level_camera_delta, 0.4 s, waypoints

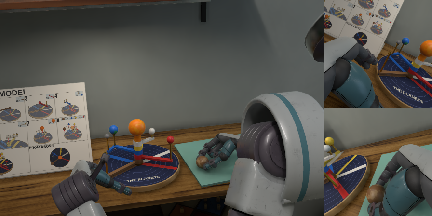R 133 726 1192, -79 56 -24, -28 1 96, 21, tips 21 29 153, 22 88 155, 9 54 81. L -164 654 978, 52 61 60, 72 5 -69, 119, tips 21 14 152, 30 -130 154, 6 -130 155. Base. Camera 757, -1 40 92, 100 2 0

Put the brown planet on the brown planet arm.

R499493500500500500486t500509499i501491499m500502497 L500500500t500500500i500500500m500500500 B500500500
